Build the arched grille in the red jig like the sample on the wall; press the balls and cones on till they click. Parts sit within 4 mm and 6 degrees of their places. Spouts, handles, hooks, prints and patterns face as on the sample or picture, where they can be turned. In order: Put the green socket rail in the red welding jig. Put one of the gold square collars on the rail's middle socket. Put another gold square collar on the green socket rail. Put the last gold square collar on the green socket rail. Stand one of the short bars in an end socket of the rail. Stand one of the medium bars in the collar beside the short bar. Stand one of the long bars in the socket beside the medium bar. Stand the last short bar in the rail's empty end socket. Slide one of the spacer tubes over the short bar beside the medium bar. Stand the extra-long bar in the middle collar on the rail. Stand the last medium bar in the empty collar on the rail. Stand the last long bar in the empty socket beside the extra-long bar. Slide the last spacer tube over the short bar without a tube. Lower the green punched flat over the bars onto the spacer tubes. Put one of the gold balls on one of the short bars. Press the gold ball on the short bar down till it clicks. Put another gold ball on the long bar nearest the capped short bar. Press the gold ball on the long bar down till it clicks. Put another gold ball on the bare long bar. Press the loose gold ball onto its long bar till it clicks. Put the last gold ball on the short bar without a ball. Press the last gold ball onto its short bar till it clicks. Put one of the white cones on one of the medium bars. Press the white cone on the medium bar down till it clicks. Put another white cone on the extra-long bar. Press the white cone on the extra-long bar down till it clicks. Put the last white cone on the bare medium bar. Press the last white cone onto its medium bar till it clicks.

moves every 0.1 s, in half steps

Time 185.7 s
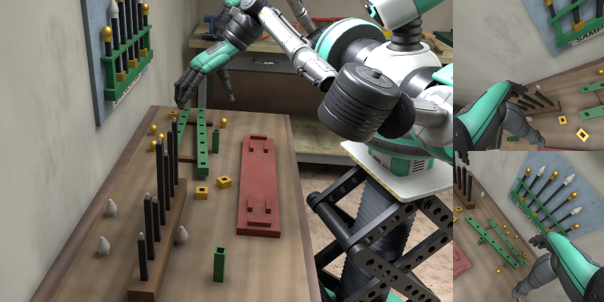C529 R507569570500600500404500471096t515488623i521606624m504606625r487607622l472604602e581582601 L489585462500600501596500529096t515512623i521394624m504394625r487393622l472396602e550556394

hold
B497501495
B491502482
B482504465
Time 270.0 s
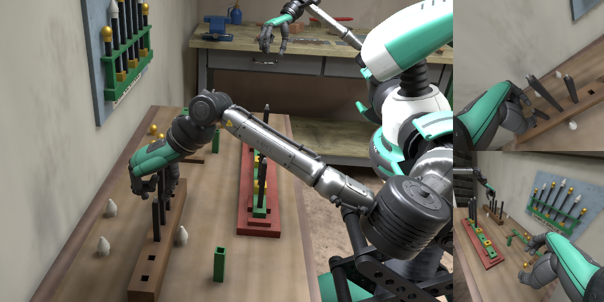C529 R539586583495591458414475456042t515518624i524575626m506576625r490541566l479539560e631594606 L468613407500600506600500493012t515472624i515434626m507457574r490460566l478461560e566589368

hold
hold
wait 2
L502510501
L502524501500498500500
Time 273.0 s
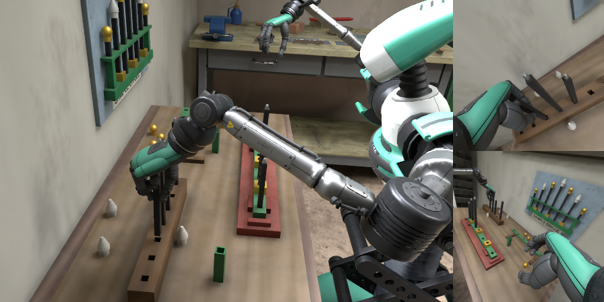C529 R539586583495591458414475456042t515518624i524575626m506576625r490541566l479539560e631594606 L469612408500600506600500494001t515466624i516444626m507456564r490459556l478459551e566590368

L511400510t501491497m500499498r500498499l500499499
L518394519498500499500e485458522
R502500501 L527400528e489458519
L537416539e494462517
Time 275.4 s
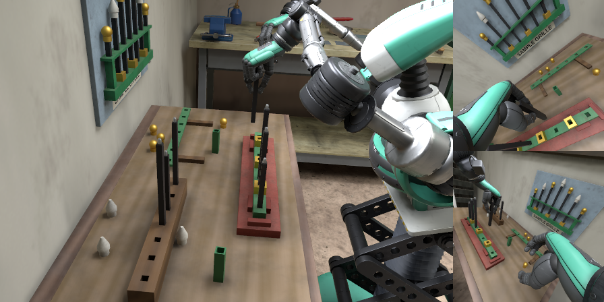C529 R539586583495591458414475456042t515518624i524575626m506576625r490541566l479539560e631594606 L520594509500600499600500497002t515466624i516444626m507455563r490457556l478458550e548562422

L533526599500500500500
L532526592e514494588
L528530582499500502500e521490578
L522532566
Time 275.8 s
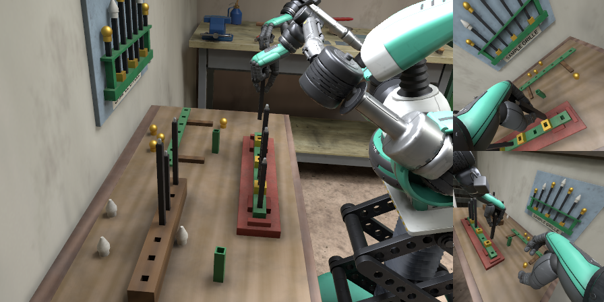C529 R539586583495591458414475456042t515518624i524575626m506576625r490541566l479539560e631594606 L527600528500600498600500497002t515466624i516444626m507455563r490457556l478458550e551562441

L517536550500500500500
L511544534
L506548520
L505548509
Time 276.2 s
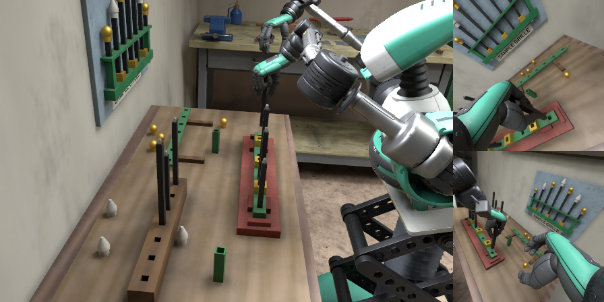C529 R539586583495591458414475456042t515518624i524575626m506576625r490541566l479539560e631594606 L529610534500600498600500497002t515466624i516444626m507455563r490457556l478458550e551565448

L503538504
L502526501
L501516498
L501508498
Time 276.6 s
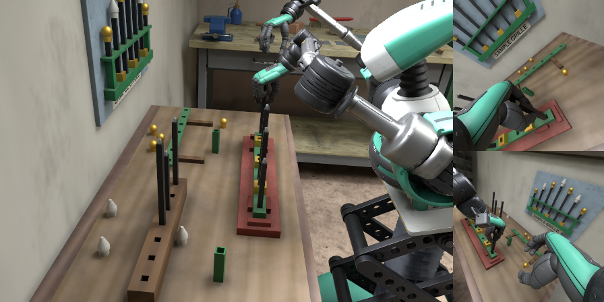C529 R539586583495591458414475456042t515518624i524575626m506576625r490541566l479539560e631594606 L529615534500600498600500497002t515466624i516444626m507455563r490457556l478458550e550568449

L501504498
hold
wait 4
L498498499
L497500501e504494502
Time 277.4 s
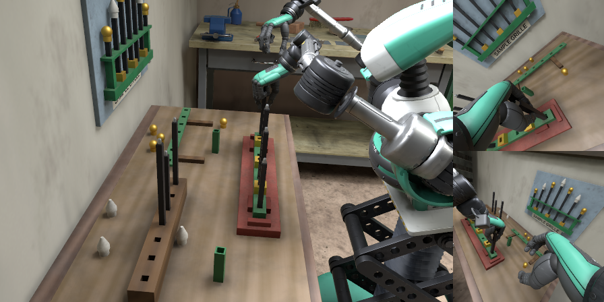C529 R539586583495591458414475456042t515518624i524575626m506576625r490541566l479539560e631594606 L529616534500600498600500497002t515466624i516444626m507455563r490457556l478458550e550568448

L497502501
hold
L498500499
L497502501
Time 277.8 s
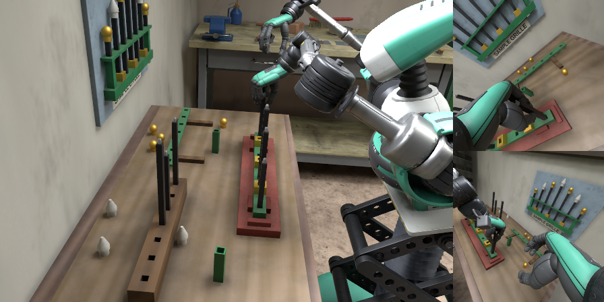C529 R539586583495591458414475456042t515518624i524575626m506576625r490541566l479539560e631594606 L528616534500600498600500497002t515466624i516444626m507455563r490457556l478458550e550568449

L497508501
L500512500
L501510498
hold
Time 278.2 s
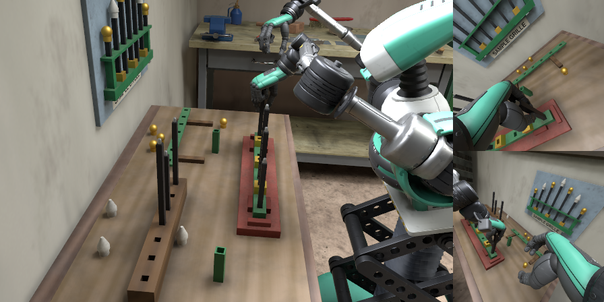C529 R539586583495591458414475456042t515518624i524575626m506576625r490541566l479539560e631594606 L528619534500600498600500497002t515466624i516444626m507455563r490457556l478458550e550569449

hold
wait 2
L502502496502498501500
L503510495506498501500
L502516492508500502500
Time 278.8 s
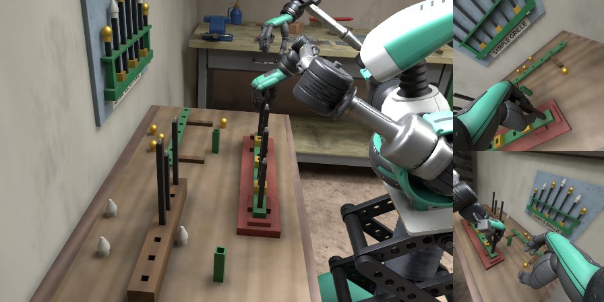C529 R539586583495591458414475456042t515518624i524575626m506576625r490541566l479539560e631594606 L528620534500600500600500498002t515466624i516444626m507455563r490457556l478458550e549569448

L502516490508500502500
L504516491508500502500
L503514493508500502500t501493498i501506498
L502508496504500500500t500498499i500502499
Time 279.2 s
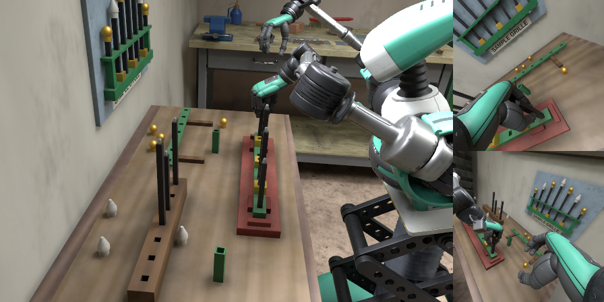C529 R539586583495591458414475456042t515518624i524575626m506576625r490541566l479539560e631594606 L529623533499600506600501497002t515466624i516444626m507455563r490457556l478458550e547571444

L499504497t500501500i500499500
Lt500501500i500499500
L500500500t500502500i500498500
Lt500503500i500498500
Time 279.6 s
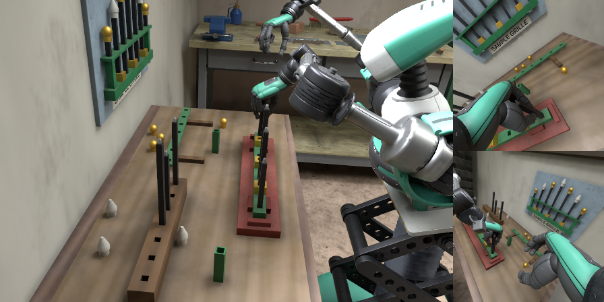C529 R539586583495591458414475456042t515518624i524575626m506576625r490541566l479539560e631594606 L528624532499600506600501498004t515468624i516442626m507455563r490457556l478458550e547571443

L500496500t500506500i499493500m500500502r500501502l500501501
L501482498i499492500r500503503l500501503
L503464499t500502500m500501507r500502506l501502506
L503442499m500501504r500501504e512474499
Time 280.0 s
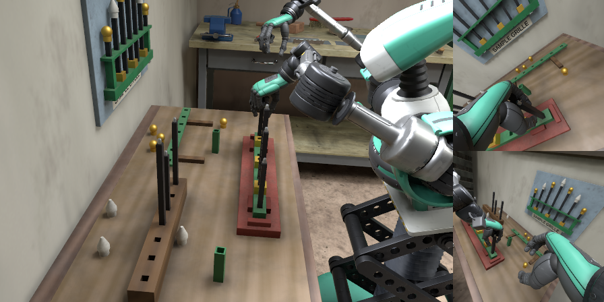C529 R539586583495591458414475456042t515518624i524575626m506576625r490541566l479539560e631594606 L528620532499600506600501498013t515473624i515434626m507456565r490460559l478460553e547570443

L502428501m499501507r500500503l500501502e515468500
L500422500m499500505r500500502l500500502e516468499
L498428495m500500505e519464493
L491444472503502499500r500500502e513462471
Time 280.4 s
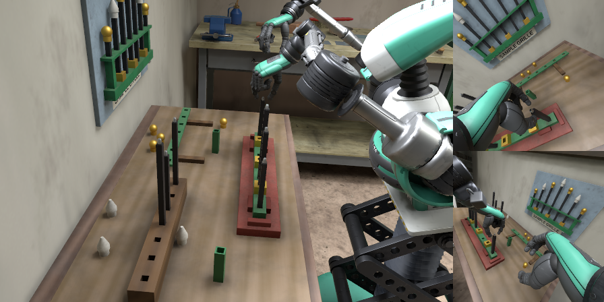C529 R539586583495591458414475456042t515518624i524575626m506576625r490541566l479539560e631594606 L528606532499600506600501498013t515472624i515433626m506457573r490460563l478461557e551563443

L479458446t500503500i500498499r500500502l500500502e504472440
L468476417503504499500t500504500i500497499e490490412
L463492399503504499500i500497500r500500502e486506397
L459502393l501500501e491514388
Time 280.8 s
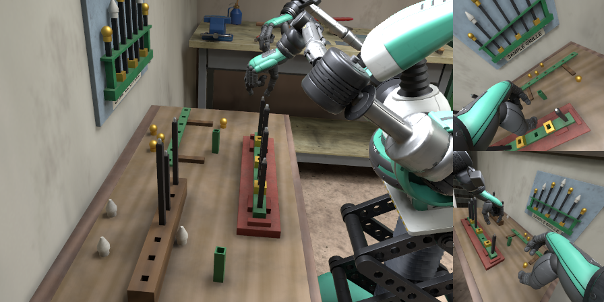C529 R539586583495591458414475456042t515518624i524575626m506576625r490541566l479539560e631594606 L523600517500600509600501495017t515476624i515430625m507457574r490460565l478461559e550560427

L459512393503502499500e494526389
L459514393503502499500e503528389
L462516392503504499500e510532392
L463518390503504499500e521532393
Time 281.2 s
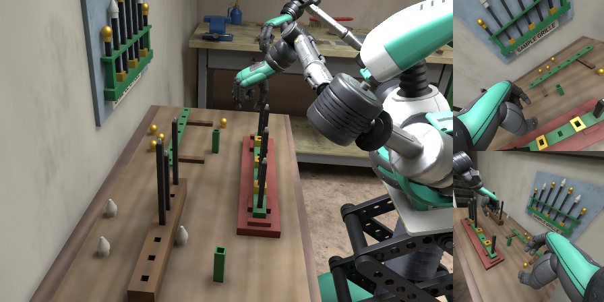C529 R539586583495591458414475456042t515518624i524575626m506576625r490541566l479539560e631594606 L514603496500599511600500493018t515476624i515430626m507457574r491460566l479461560e550566404

L465518391503502499500
L469518391503502499500
L472516390503502499500
L475516387503502499500
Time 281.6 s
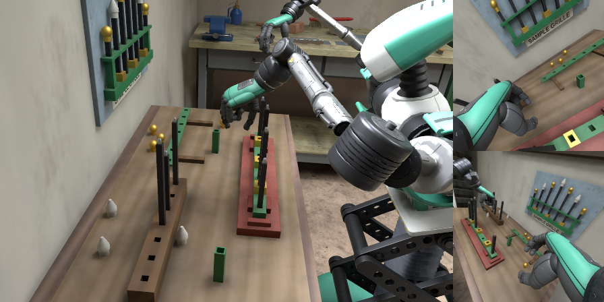C529 R539586583495591458414475456042t515518624i524575626m506576625r490541566l479539560e631594606 L507607473501599514600500491018t515476624i515430626m507457574r491460566l479461560e556574384

L478518386503502499500e558536417
L482518388503504499500
L486518388
L491520388503502499500
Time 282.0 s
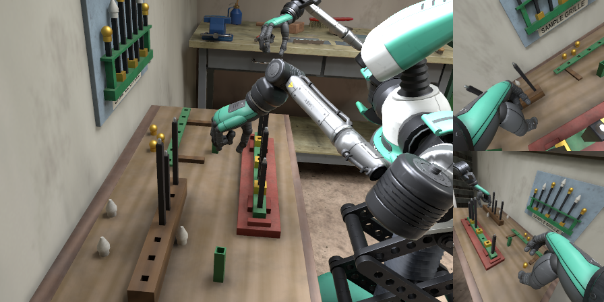C529 R539586583495591458414475456042t515518624i524575626m506576625r490541566l479539560e631594606 L503611450502599516599500489018t515476624i515430626m507457574r491460566l479461560e568582367

L491518386503502499500
L494518385503502499500
L498518386503502499500
L498520386502502501500
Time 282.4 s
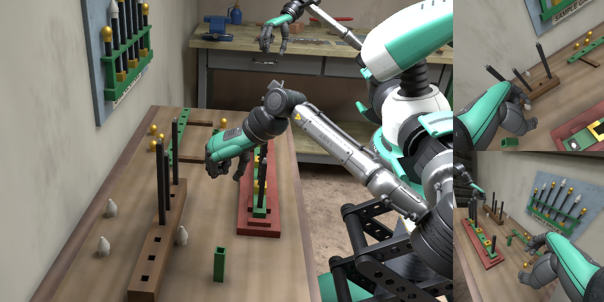C529 R539586583495591458414475456042t515518624i524575626m506576625r490541566l479539560e631594606 L502614427502598518599500488018t515476624i515430626m507457574r491460566l479461560e583590357

L499522387503504499500
L499528389503504499500
L499536394503502499500
L498546409503502499500
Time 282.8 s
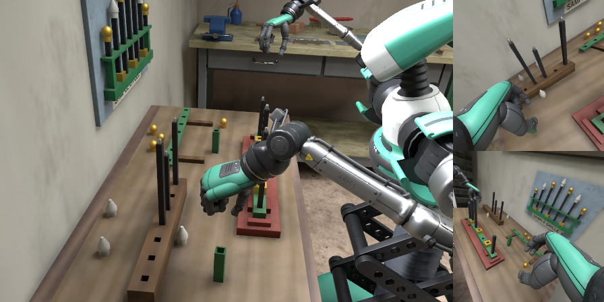C529 R539586583495591458414475456042t515518624i524575626m506576625r490541566l479539560e631594606 L501620405503598520599500486018t515476624i515430626m507457574r491460566l479461560e596595352

L500550429503502499500
L501544461502502501500
L500532485
L501516498
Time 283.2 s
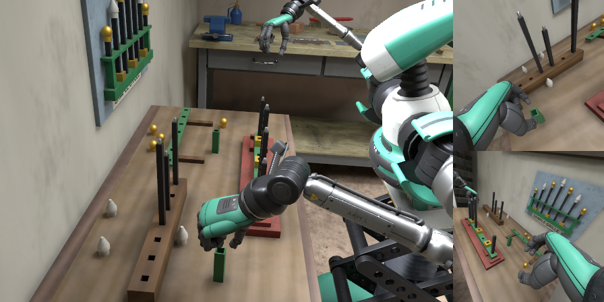C529 R539586583495591458414475456042t515518624i524575626m506576625r490541566l479539560e631594606 L501629395503597522599501485018t515476624i515430626m507457574r491460566l479461560e601597351

L500506500
hold
hold
L501510503500498500500
L501522503
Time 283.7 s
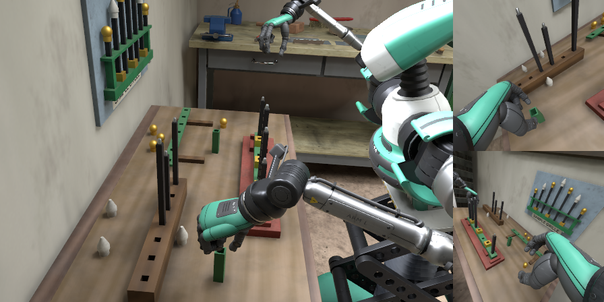C529 R539586583495591458414475456042t515518624i524575626m506576625r490541566l479539560e631594606 L501631395503598522599501485018t515476624i515430626m507457574r491460566l479461560e601597351

L500528500501498498500
L501526498t500498500i500503500
L500520500t500496500i500506500
L500514500t500496500
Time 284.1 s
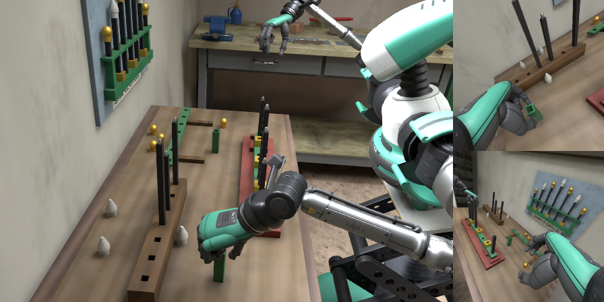C529 R539586583495591458414475456042t515518624i524575626m506576625r490541566l479539560e631594606 L501636395503597522599500486015t515475624i515432626m507457574r491460566l479461560e602598351

Lt500496500i500506500
Lt500497500i500506500
Lt500497500i500506500
Lt500497501
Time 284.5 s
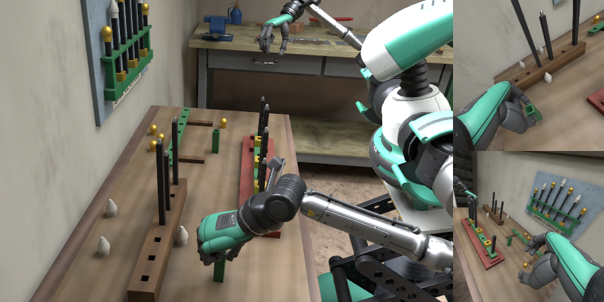C529 R539586583495591458414475456042t515518624i524575626m506576625r490541566l479539560e631594606 L501637395503597522599500486009t515471624i515438626m507457574r491460566l479461560e602598351

Lt501498500i501504499
Lt501493498i502508497m500500499r500500499l500500499
Lt501488496i502513495m500500497r500500497l500500497
Lt501487496
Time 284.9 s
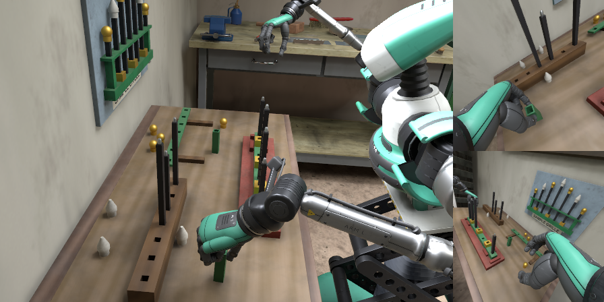C529 R539586583495591458414475456042t515518624i524575626m506576625r490541566l479539560e631594606 L501637395503597522599500486007t515471624i516440625m507457573r491460565l479461558e602598351

Lt501486496i502513496m500500497r500500497
Lm500500497r500500497l501499498
L500496500t501488496m500500497l501499498
L502482501t501488497i502512496m500500497r499500497l500499498
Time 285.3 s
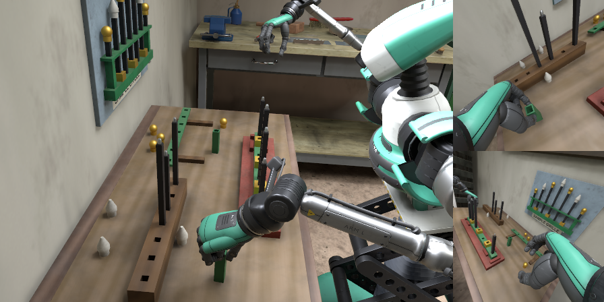C529 R539586583495591458414475456042t515518624i524575626m506576625r490541566l479539560e631594606 L501637395503597522599500486007t515470624i516440626m507456569r491460561l479460555e602598351

L504464506
L512440526499498502500t501489497i501512496m500500497r500500497l500500498
L521424545m500500497r500499497
L529418560500496500500i501511496m500500497l500499498
